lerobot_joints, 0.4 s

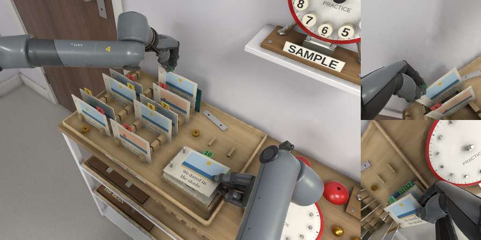R joints 37 39 -24 71 86 -93 90, 592 -184 81, -29 92 -27, 13 -24 -96, 1, tips 17 38 123, 24 56 125, 6 55 124, -14 43 56. L joints 62 41 -60 78 36 -64 62, 756 149 179, 10 1 -99, -99 -11 -10, 0, tips 17 -40 123, 24 -53 125, 6 -53 124, -13 -40 61. Torso joints 639. Base. Camera 252 -340 727, 50 43 -75, 67 -74 2
{"right_j1.pos": 36.8, "right_j2.pos": 38.6, "right_j3.pos": -24.1, "right_j4.pos": 71.4, "right_j5.pos": 85.6, "right_j6.pos": -92.9, "right_j7.pos": 89.8, "right_grip.pos": 1, "right_thumb_x.pos": 16.5, "right_thumb_y.pos": 37.8, "right_thumb_z.pos": 123.0, "right_index_x.pos": 24.3, "right_index_y.pos": 56.0, "right_index_z.pos": 124.8, "right_middle_x.pos": 5.6, "right_middle_y.pos": 54.8, "right_middle_z.pos": 124.0, "right_ring_x.pos": -13.6, "right_ring_y.pos": 42.9, "right_ring_z.pos": 56.3, "left_j1.pos": 61.6, "left_j2.pos": 40.7, "left_j3.pos": -60.2, "left_j4.pos": 77.9, "left_j5.pos": 35.8, "left_j6.pos": -63.7, "left_j7.pos": 61.7, "left_grip.pos": 0, "left_thumb_x.pos": 16.8, "left_thumb_y.pos": -40.3, "left_thumb_z.pos": 122.8, "left_index_x.pos": 24.0, "left_index_y.pos": -53.0, "left_index_z.pos": 124.8, "left_middle_x.pos": 5.6, "left_middle_y.pos": -53.1, "left_middle_z.pos": 123.9, "left_ring_x.pos": -13.2, "left_ring_y.pos": -40.1, "left_ring_z.pos": 60.5, "t1.pos": 638.7, "forward.pos": 0.0, "left.pos": 0.0, "turn_left.pos": 0.0}

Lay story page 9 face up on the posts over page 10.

{"right_j1.pos": 37.0, "right_j2.pos": 40.0, "right_j3.pos": -26.9, "right_j4.pos": 75.8, "right_j5.pos": 80.9, "right_j6.pos": -92.8, "right_j7.pos": 94.3, "right_grip.pos": 14, "right_thumb_x.pos": 16.5, "right_thumb_y.pos": 32.1, "right_thumb_z.pos": 124.0, "right_index_x.pos": 24.5, "right_index_y.pos": 62.0, "right_index_z.pos": 124.8, "right_middle_x.pos": 5.6, "right_middle_y.pos": 60.8, "right_middle_z.pos": 124.0, "right_ring_x.pos": -13.5, "right_ring_y.pos": 39.7, "right_ring_z.pos": 63.6, "left_j1.pos": 69.4, "left_j2.pos": 42.2, "left_j3.pos": -56.9, "left_j4.pos": 81.1, "left_j5.pos": 45.6, "left_j6.pos": -75.2, "left_j7.pos": 58.4, "left_grip.pos": 0, "left_thumb_x.pos": 21.8, "left_thumb_y.pos": -70.6, "left_thumb_z.pos": 107.1, "left_index_x.pos": 22.0, "left_index_y.pos": -34.9, "left_index_z.pos": 116.0, "left_middle_x.pos": 5.6, "left_middle_y.pos": -38.3, "left_middle_z.pos": 115.1, "left_ring_x.pos": -13.2, "left_ring_y.pos": -41.2, "left_ring_z.pos": 57.5, "t1.pos": 637.8, "forward.pos": 0.0, "left.pos": 0.0, "turn_left.pos": 0.0}
